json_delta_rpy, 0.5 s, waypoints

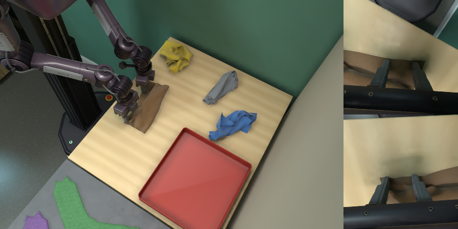R 335 -62 814, 5 0 -100, -5 100 0, 42. L 308 94 813, 0 0 -100, -37 93 0, 41. Base. Camera 799 -510 1957, -24 42 -88, 85 53 2

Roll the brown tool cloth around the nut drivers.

{"right": {"position": {"x": 0.2, "y": 0.4, "z": -3.5}, "grip": 0.33}, "left": {"position": {"x": -0.6, "y": 0.3, "z": -2.4}, "rotation": {"roll": 0.0, "pitch": 0.1, "yaw": 0.0}, "grip": 0.34}, "base": {"forward": -0.1, "left": -0.1, "turn_left": 0.0}}
